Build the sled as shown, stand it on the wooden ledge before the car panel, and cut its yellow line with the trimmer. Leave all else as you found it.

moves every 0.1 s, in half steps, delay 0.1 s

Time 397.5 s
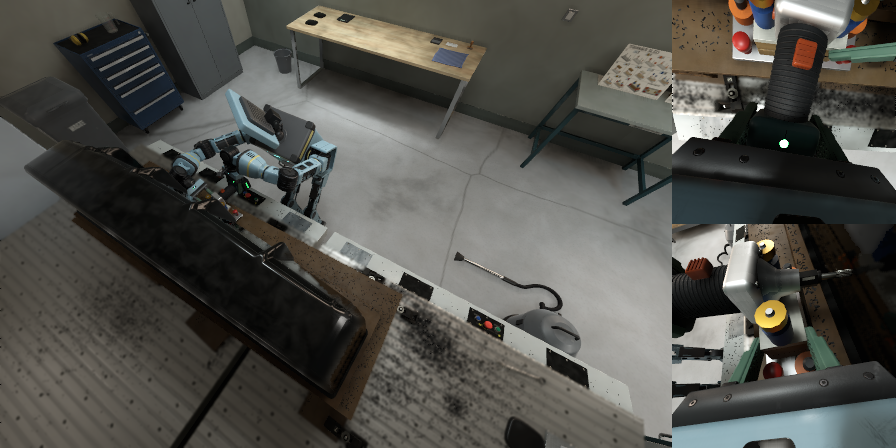C560 R330772438568562461450500413056e296763532 L359764457482595476421501562070e439728443

R473504510 L477500498e486498509
R473504510 L477500498e486500509
R473504510 L477500498e485500511
R473504510 L477498498e485500511
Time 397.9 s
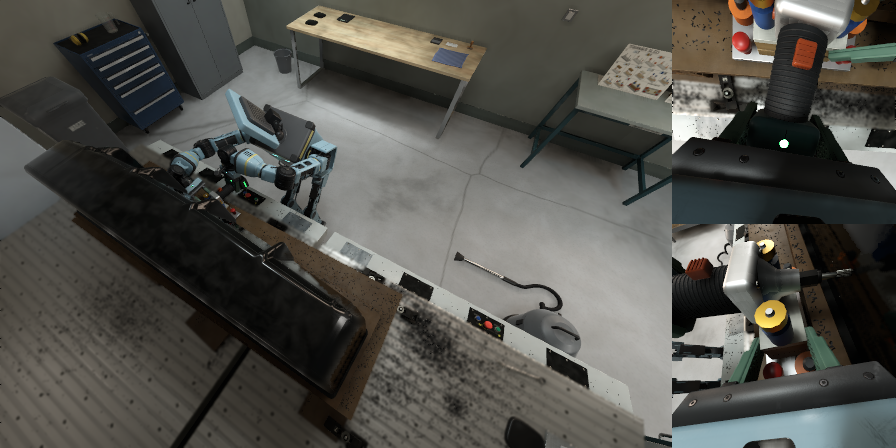C560 R326772440568562461450500413056e295763534 L355764459482595476421501562070e436728446

R473504510 L477498498e485500511
R473504510 L477498498e485500511
R477504508 L479500495e489500509
R481504506 L483500493e493498507
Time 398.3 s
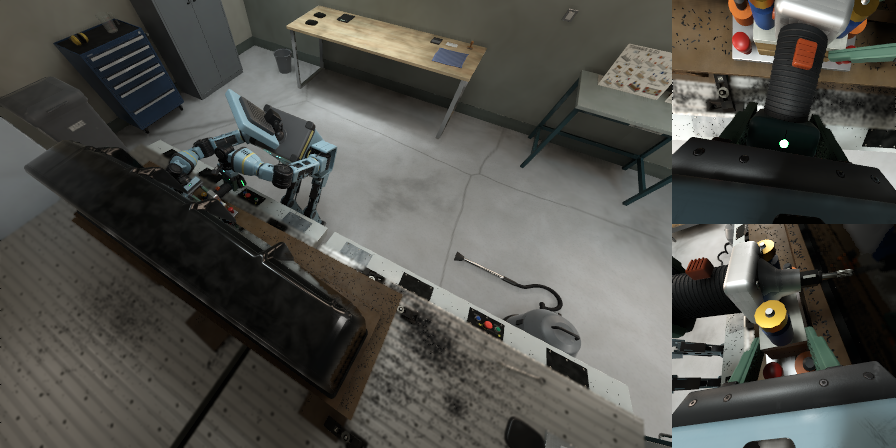C560 R323772442568562461450500413056e295764536 L352764461482595476421501562070e432728448

R485504504 L489500492e495500504
Le500502500
hold
hold
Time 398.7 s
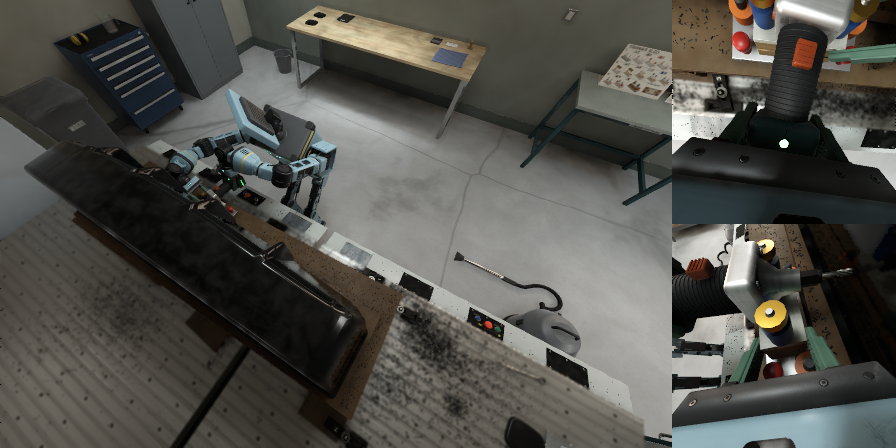C560 R322772442567562461450500413056e294764536 L351764462482595476421500561070e431728449

R489504502
R490504500 L494498488 B500499500
L495498487 B500498500
R493504500 L495498487 B500498500
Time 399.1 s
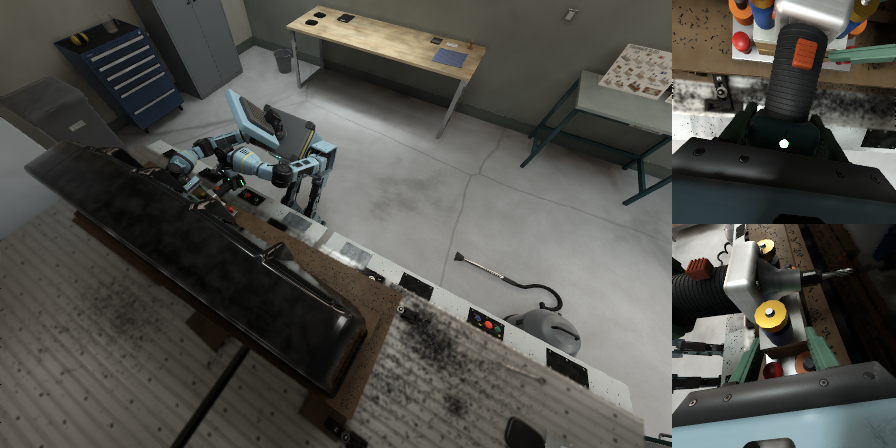C560 R322772442567562461450500413056e294764536 L351764462482595476421501561070e431728449

R494504498 L498500486 B500497500
R498504496 L499500484 B500496500
R498504496 L502498484 B500495500
R499504494 L503498482 B500494500
